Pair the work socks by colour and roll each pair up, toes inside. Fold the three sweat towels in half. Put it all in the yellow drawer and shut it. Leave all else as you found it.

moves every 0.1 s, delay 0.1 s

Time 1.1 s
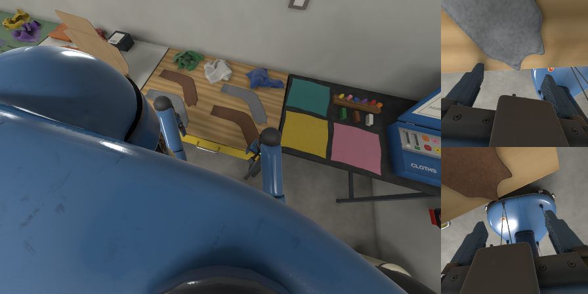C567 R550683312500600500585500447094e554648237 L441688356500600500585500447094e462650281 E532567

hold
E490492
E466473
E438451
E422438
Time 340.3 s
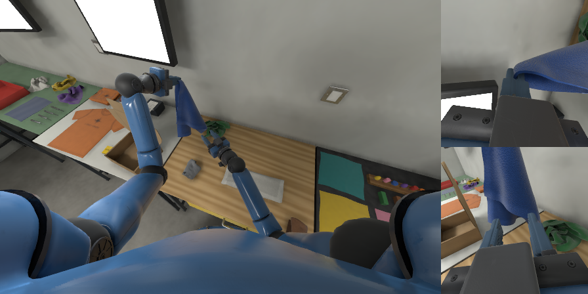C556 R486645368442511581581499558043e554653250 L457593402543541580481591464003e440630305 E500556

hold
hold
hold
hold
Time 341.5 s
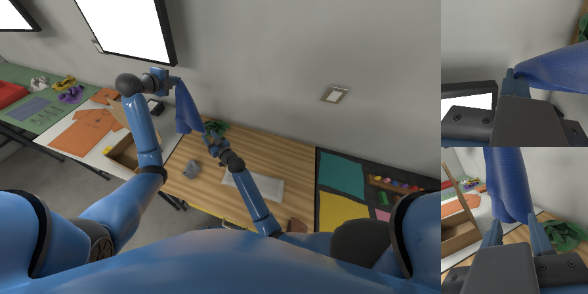C556 R486645368442511581581499558043e554653250 L457593402543541580481591464003e440630305 E500556

hold
hold
hold
hold
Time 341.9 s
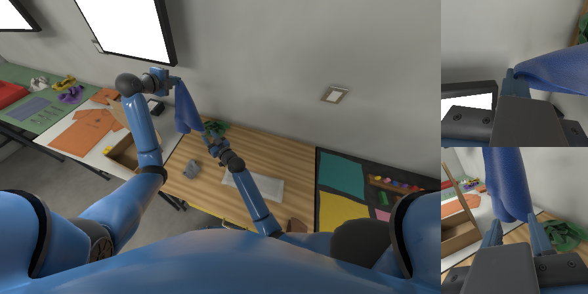C556 R486645368442511581581499558043e554653250 L457593402543541580481591464003e440630305 E500556

hold
hold
hold
hold
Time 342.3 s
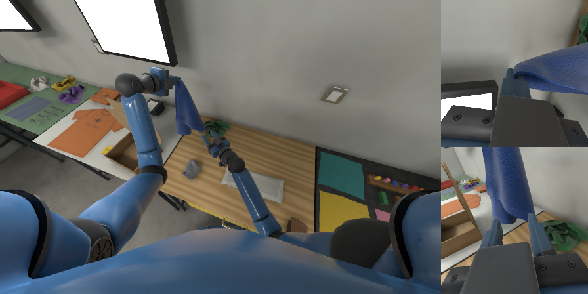C556 R486645368442511581581499558043e554653250 L457593402543541580481591464003e440630305 E500556

hold
hold
hold
hold
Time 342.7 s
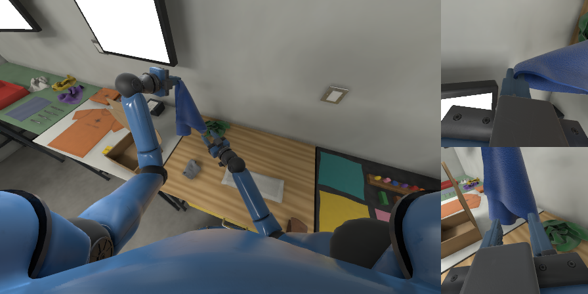C556 R486645368442511581581499558043e554653250 L457593402543541580481591464003e440630305 E500556

hold
hold
hold
hold
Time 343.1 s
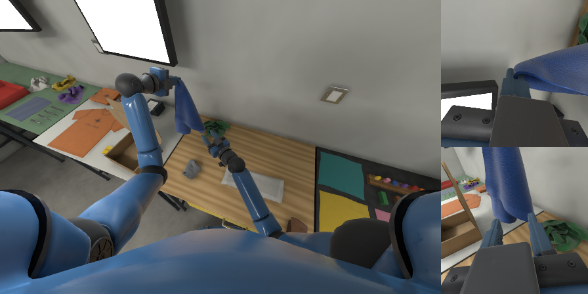C556 R486645368442511581581499558043e554653250 L457593402543541580481591464003e440630305 E500556

hold
hold
hold
hold
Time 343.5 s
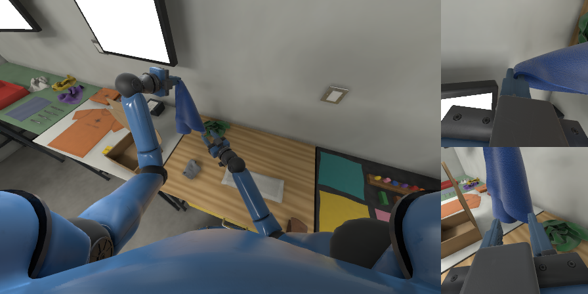C556 R486645368442511581581499558043e554653250 L457593402543541580481591464003e440630305 E500556

hold
hold
hold
hold
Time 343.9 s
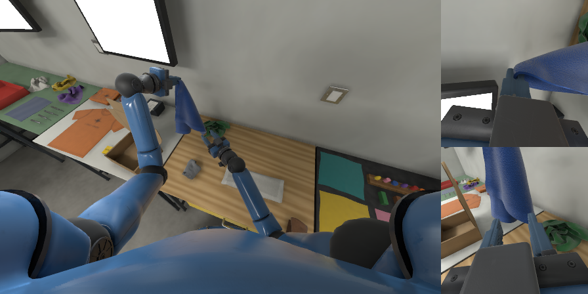C556 R486645368442511581581499558043e554653250 L457593402543541580481591464003e440630305 E500556

hold
hold
hold
hold
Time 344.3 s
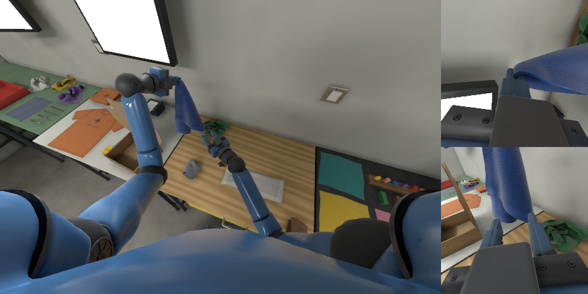C556 R486645368442511581581499558043e554653250 L457593402543541580481591464003e440630305 E500556

hold
hold
hold
hold
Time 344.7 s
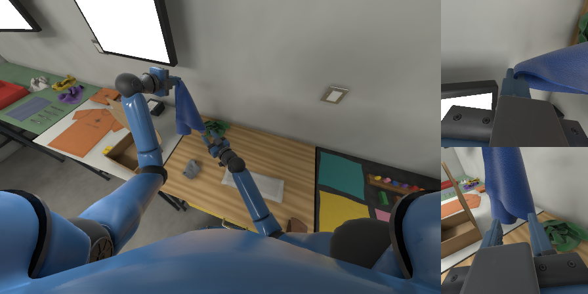C556 R486645368442511581581499558043e554653250 L457593402543541580481591464003e440630305 E500556

hold
hold
hold
hold
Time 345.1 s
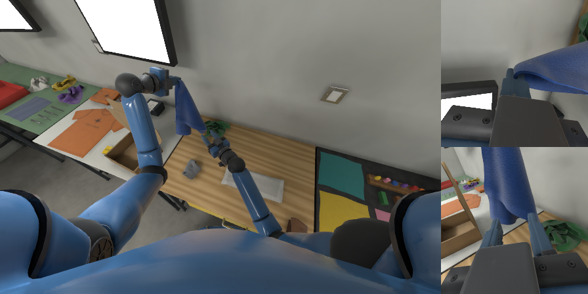C556 R486645368442511581581499558043e554653250 L457593402543541580481591464003e440630305 E500556

hold
hold
hold
hold
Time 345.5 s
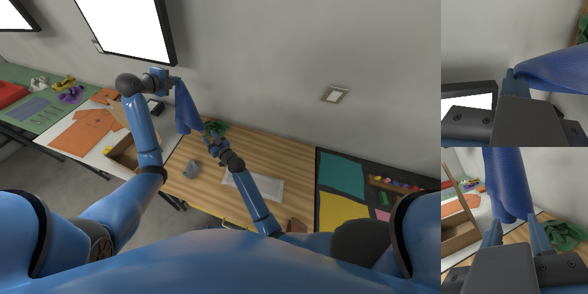C556 R486645368442511581581499558043e554653250 L457593402543541580481591464003e440630305 E500556

hold
hold
hold
hold
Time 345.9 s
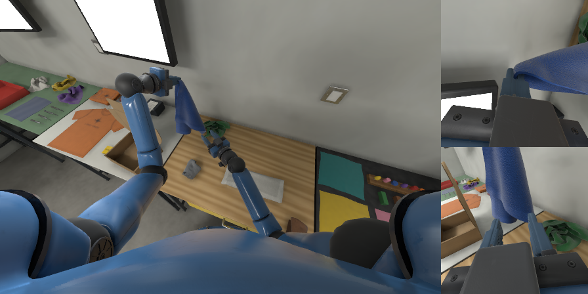C556 R486645368442511581581499558043e554653250 L457593402543541580481591464003e440630305 E500556

hold
hold
hold
R502499498500501501500 L503499500500498501500
R504499497500502501500 L507499501500494501500
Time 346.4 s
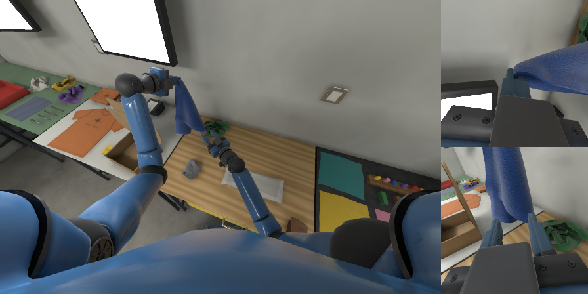C556 R486645368442511581581499558043e554653250 L457593402543541580481591464003e440630305 E500556

R506498497500503500500 L512499501500490500500
R508497496500504500500 L515499501500488500500
R509498495499505500500 L515498501501487500500
R509498496499505500500 L515499501501486500500
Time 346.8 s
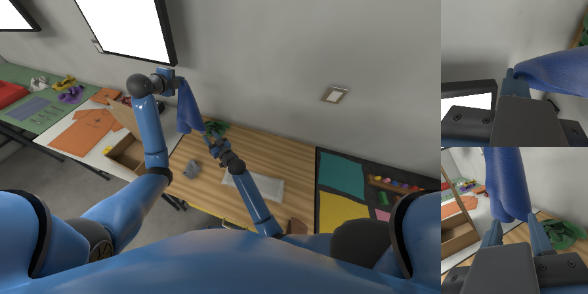C556 R488644367446511583584499555043e555653247 L462592403532541585485591461003e446632305 E500556

R508497497500505499500 L514499501500486500500
R508498497500504499500 L513498501500487500500
R508498497500504500500 L513498501500487500500
R508498497500505500497 L514499501500486500500
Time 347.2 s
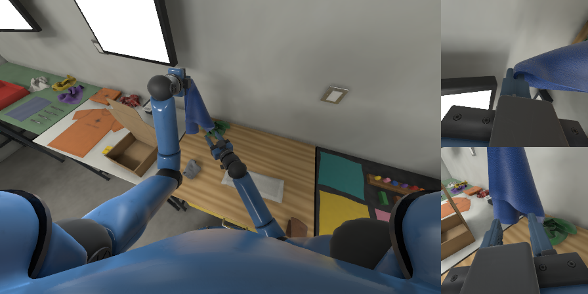C556 R492644365452512587587499549043e557653245 L468592404513541590494591460003e455632304 E500556

R508497497500505500500 L514499500500486500500
R508497497500504500500 L513499500500486500500
R508498498500504500500 L513499500500487500500
R508498498500505500500 L513499500500487500500
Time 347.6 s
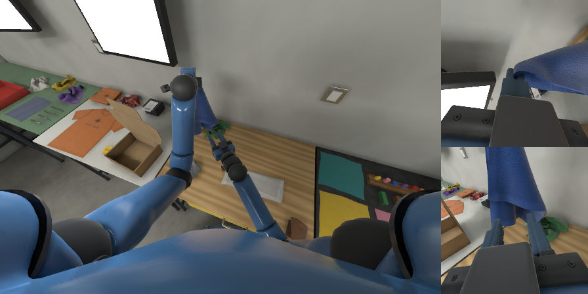C556 R496643364458512590591499542040e558653243 L474592404494541591502591459003e465631303 E500556

R507497498500505500500 L512499500500486500500
R507497498500504500500 L512499499500486500500
R507498498500504500500 L512499499500487500500
R507498498500504500500 L512499499500487500500
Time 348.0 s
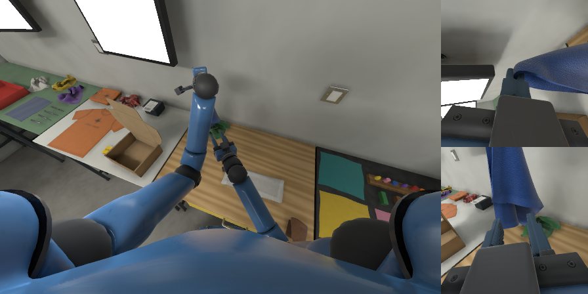C556 R499642363464512593593499536040e559653241 L480591404475541588510591460003e474628304 E500556

R507497498500504500500 L512499499500486500500
R507497499499504500500 L512499499500486500500
R507498500499504500500 L511499498501487500500
R507497501500504500500 L511499498500487500500
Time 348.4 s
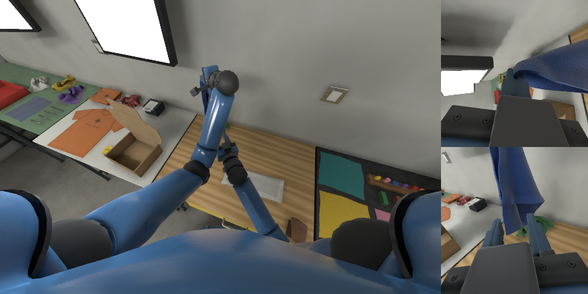C556 R502641362470513595595500530040e559653240 L485591404457541581518591463003e482622306 E500556

R507497501500504500500 L511499498500487500500
R507497501500504500500 L512499498500487499500
R507498501500504500500 L512499498500487499500
R507498502500504500500 L511499498500487500500
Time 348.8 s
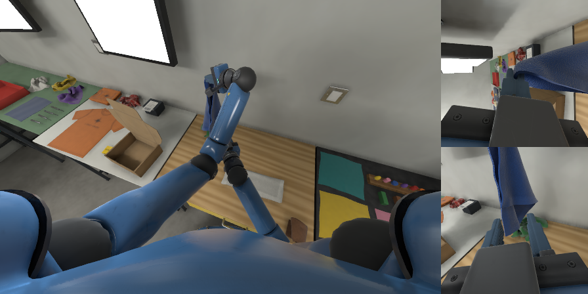C556 R505640363476513596597500524040e559653240 L490591403442541571525591468003e489615308 E500556

R506497503500504500500 L511499498500486500500
R506497503500504500500 L512499498500486500500
R507498503499504499500 L511499497500487500500
R507498503499504499500 L511499497500487499500
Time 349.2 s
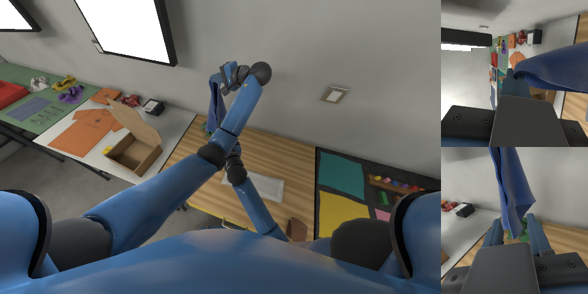C556 R508639364482513598598500518040e559653241 L495591402428540557531592474003e496604311 E500556

R507497504500504500500 L511499497500487499500
R506497504500504500500 L511499497500488500500
R505498503500504500500 L509500498500490500500
R503499502 L505500498500493499500
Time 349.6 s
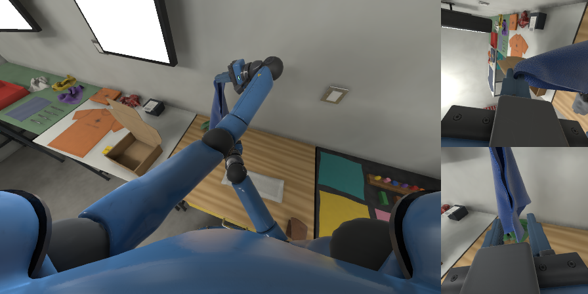C556 R511638366488514598599499512040e558653243 L500590401418540541535592481003e502588315 E500556

R501500501500501500500
L500499499500499500500
R500499499
hold
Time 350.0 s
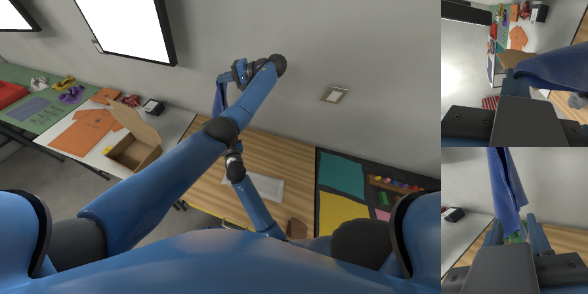C556 R512638366490514599600499510040e558653243 L501590400416540536537591484003e503580316 E500556

L501500500
hold
hold
hold
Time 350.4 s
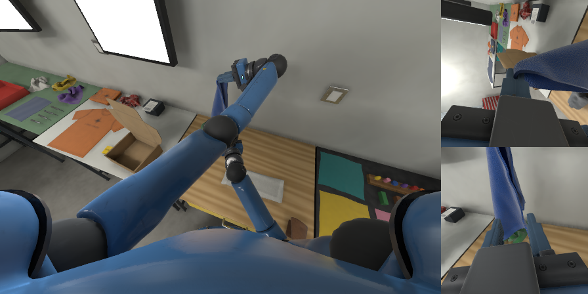C556 R512637366490514599600499510040e558653243 L502590400416540536537592484003e503580316 E500556

hold
hold
hold
hold
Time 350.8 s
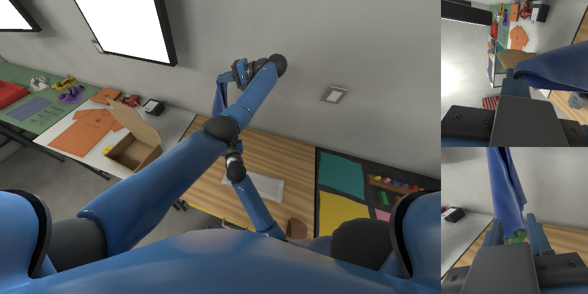C556 R512637366490514599600499510040e558653243 L502590400416540536537591484003e503580316 E500556

hold
hold
hold
hold
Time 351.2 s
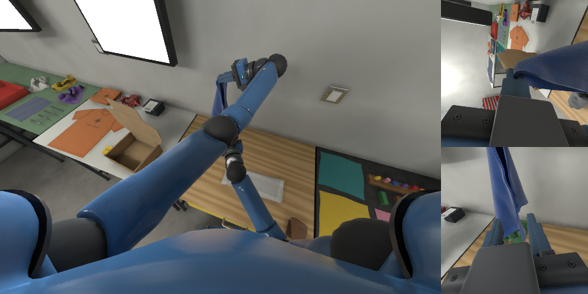C556 R512638366490514599600499510040e558653243 L502590400416540536537591484003e503580316 E500556

hold
hold
hold
hold
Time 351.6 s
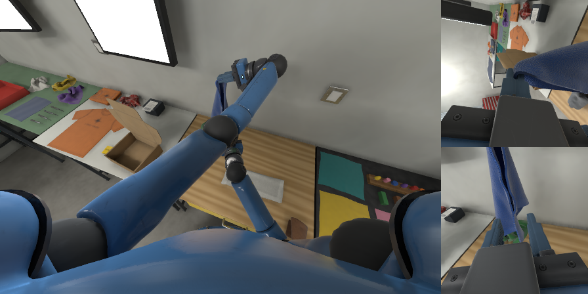C556 R512637366490514599600499510040e558653243 L502590400416540536537591484003e503580316 E500556

hold
hold
hold
hold
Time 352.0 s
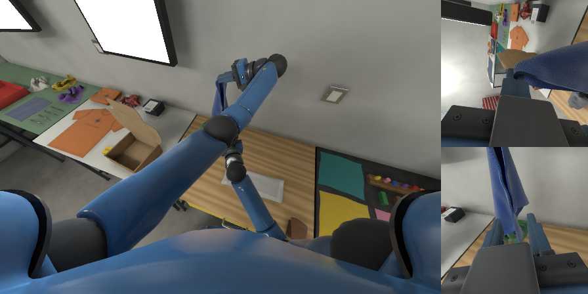C556 R512637366490514599600499510040e558653243 L502590400416540536537591484003e503580316 E500556

hold
hold
hold
hold
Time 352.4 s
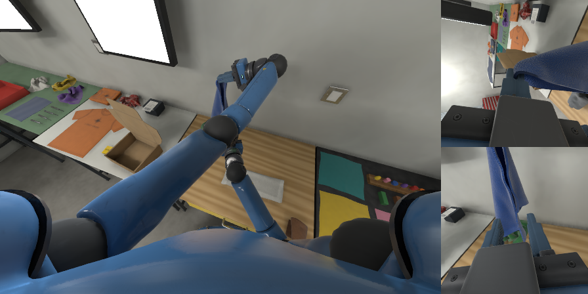C556 R512637366490514599600499510040e558653243 L502590400416540536537591484003e503580316 E500556

hold
hold
hold
hold
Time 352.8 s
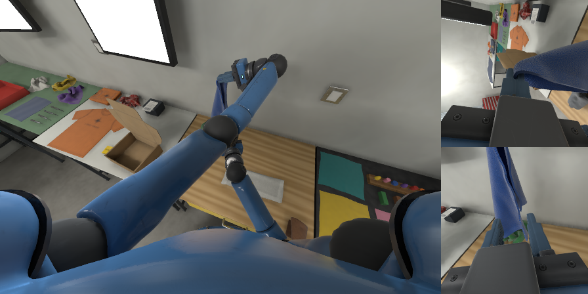C556 R512637366490514599600499510040e558653243 L502590400416540536537591484003e503580316 E500556

hold
hold
hold
hold
R500506500
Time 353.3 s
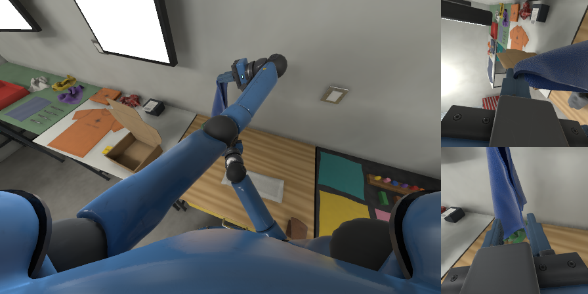C556 R512637366490514599600499510040e558653243 L502590400416540536537591484003e503580316 E500556

R501513499
R502520499501501500500
R502526499
R502527499501501500500
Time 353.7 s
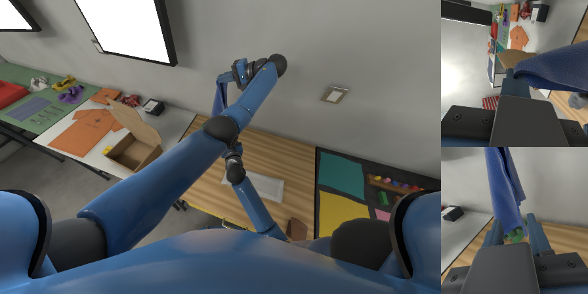C556 R513643366491513599600499509040e559653242 L502590400416540536537591484003e503580316 E500556

R503528499502501500500
R502528498502501500500
R502527498
R502521499500501500500
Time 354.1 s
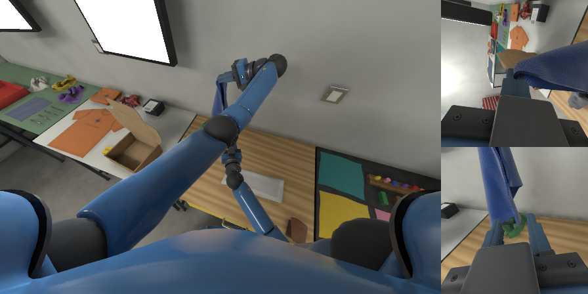C556 R514656366493511599600499507040e560653239 L502590400416540536537591484003e503580316 E500556

R501514499
R500507500
hold
hold
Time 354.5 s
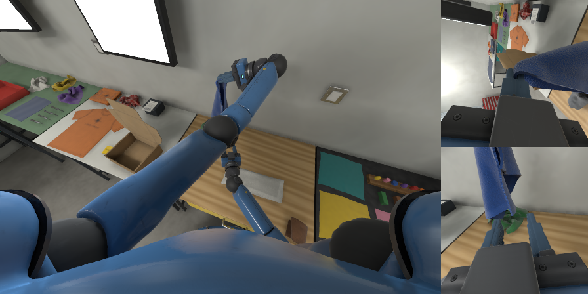C556 R515663365494511599600499507040e560653239 L502590400416540536537591484003e503580316 E500556

hold
R499501503501500500497
R498502508501500500495
R496504513
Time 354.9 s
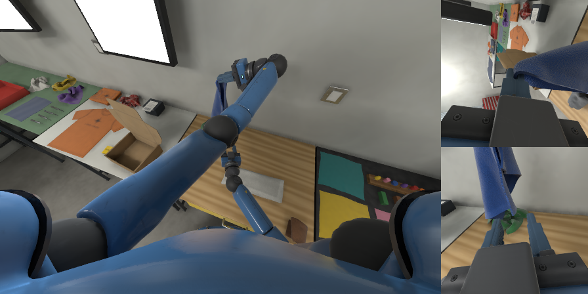C556 R514663367494510599600499507040e560653240 L502590400416540536537592484003e503580317 E500556

R495506515
R496506513
R498504508
R499501504
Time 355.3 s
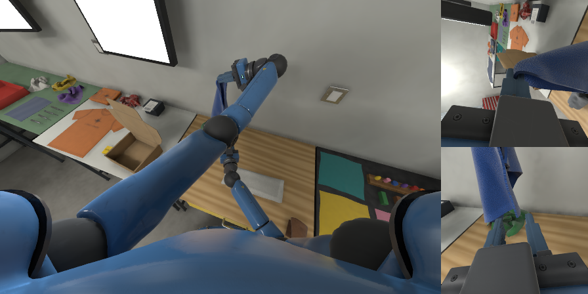C556 R513665372494510599600499506035e557653245 L502590400416540536537591484003e503580316 E500556

hold
hold
hold
hold
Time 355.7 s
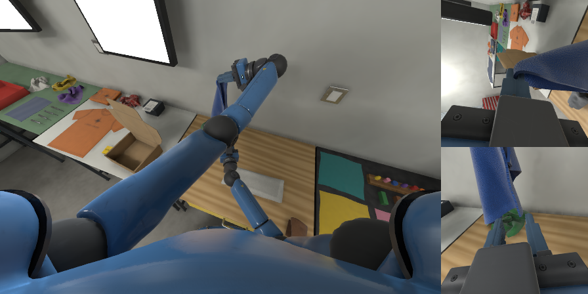C556 R512666373494510599600499507035e556653246 L502590400416540536537592484003e503580317 E500556

hold
hold
hold
hold
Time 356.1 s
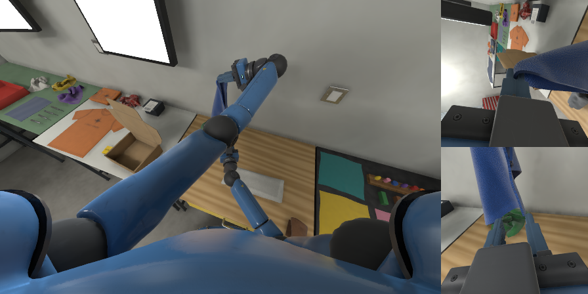C556 R512666373494510599600499507035e556653246 L502590400416540536537591484003e503580316 E500556

hold
hold
hold
hold
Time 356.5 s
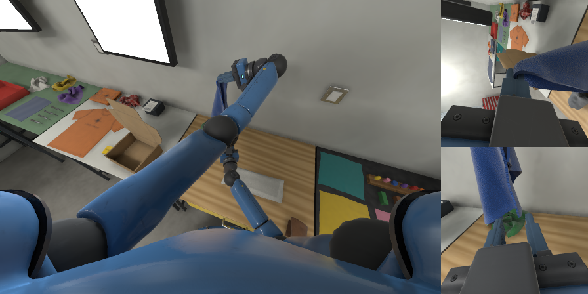C556 R512666373494510599600499507035e556653246 L502590400416540536537591484003e503580316 E500556

hold
hold
hold
hold
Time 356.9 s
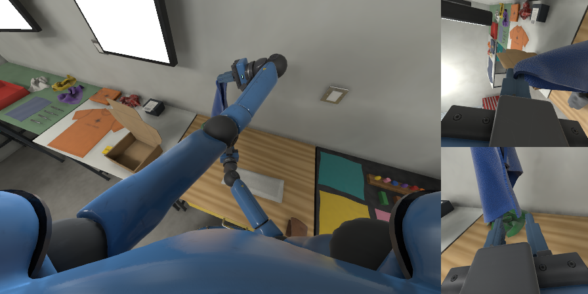C556 R512666373494510599600499507035e556653246 L502590400416540536537591484003e503580316 E500556

hold
hold
hold
hold
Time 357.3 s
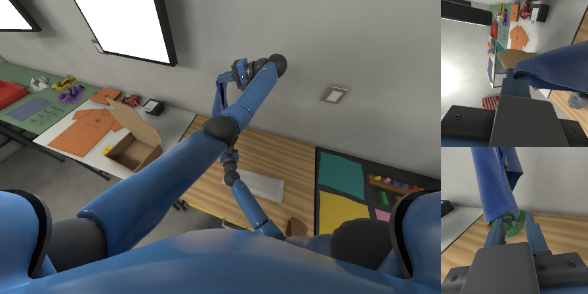C556 R512666373494510599600499507035e556653246 L502590400416540536537591484003e503580316 E500556

hold
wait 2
R500500504
R500501510500500500497
R499501516
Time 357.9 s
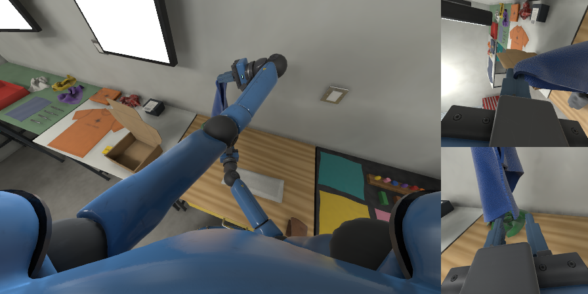C556 R512666374494510599600499507035e555653247 L502590400416540536537591484003e503580317 E500556

R499501520
R500502521
R500502520
R500501516
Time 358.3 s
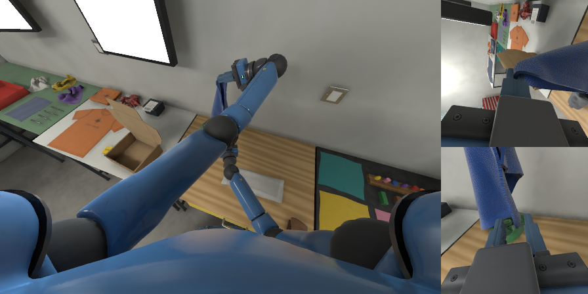C556 R512666382494510599600499507032e553653253 L502590400416540536537591484003e503580316 E500556

R500500511500500500489
R500500505
R500499502500500500490
R500500501
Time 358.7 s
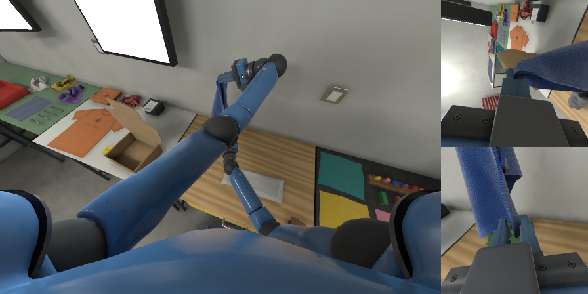C556 R512667387494510599600499507021e551652257 L502590400416540536537591484003e503580316 E500556

R500500502499500500495
R500500502499500500495
R500500501
hold
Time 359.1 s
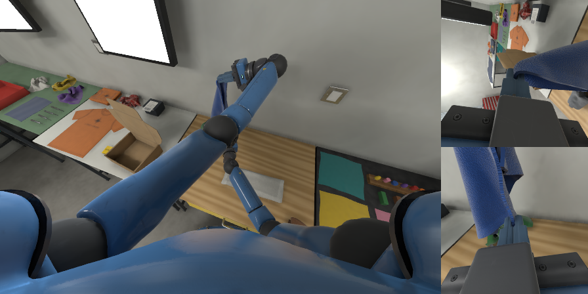C556 R512667388494511599600499507004e550652258 L502590400416540536537591484003e503580316 E500556

hold
hold
hold
hold
hold
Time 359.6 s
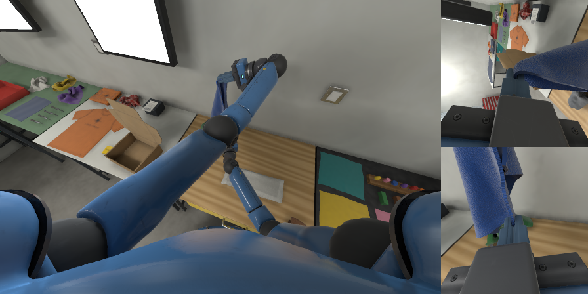C556 R512667388494511599600499507004e550652258 L502590400416540536537591484003e503580316 E500556

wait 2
R503498499500500498500 L497501500501502498500
R506497497499499495500 L493502499503505495500
R509495495498497492500 L489504497504508493500
R510493494498497490500 L486504496505510492500
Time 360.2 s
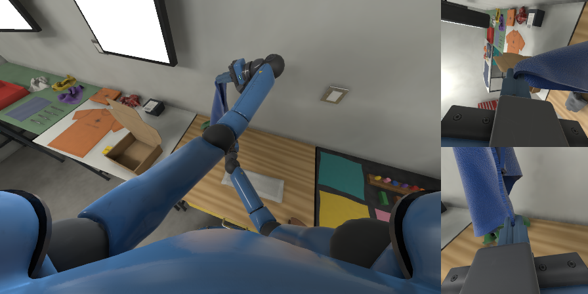C556 R515666387492513599599492509004e551652256 L499592400422545543542589483003e500593314 E500556

R511492493498497489500 L485504496505511491500
R512492493498496489500 L486504496505511490500
R511492494498496489500 L488504496505510490500
R511493494498497489500 L488504495505510491500
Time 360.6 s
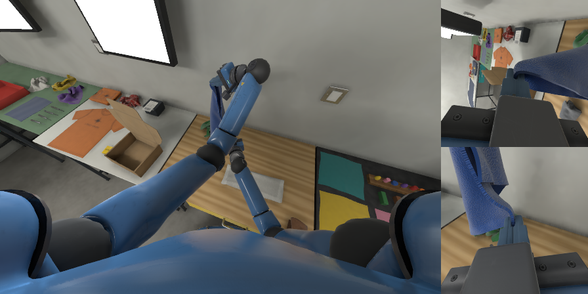C556 R519663385490517598597479514004e554653253 L494594399436551557551584482003e495606311 E500556

R511493495497497489500 L489504495505511491500
R510493495497497489500 L489505495505511490500
R509492494498496489500 L489505495504510490500
R509492494498496489500 L490505494504509489500
